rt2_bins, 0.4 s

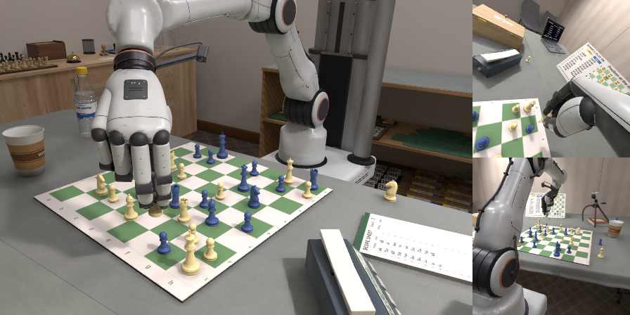R 764 133 127, 0 0 -100, 64 77 0, 2, tips 21 55 177, 33 79 179, 8 77 178, -14 58 82, -30 58 74. Base. Camera 1100 576 415, -71 -59 -38, -64 77 2

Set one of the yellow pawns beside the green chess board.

0 114 199 131 128 128 128 255 128 128 128 128 128 128 128 128 128 128 129 128 128 129 128 128 128 128
